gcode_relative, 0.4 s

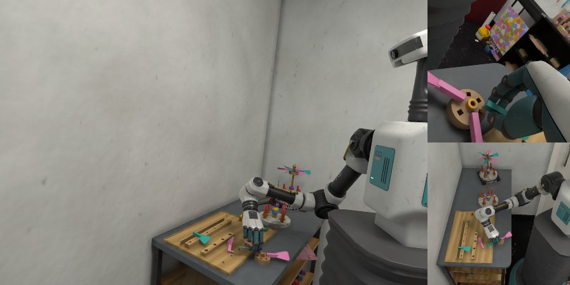R 337 -236 47, -4 22 -98, -11 97 22, 6, tips 15 36 124, 24 57 125, 6 57 125, -10 43 56, -22 42 51. Base. Camera 476 674 545, 6 -99 -12, -99 -7 9

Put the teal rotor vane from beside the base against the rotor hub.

G91 G1 X-0.3 Y-0.8 Z-1.4 A-0.1 B-0.2 C-0.1 S0.0
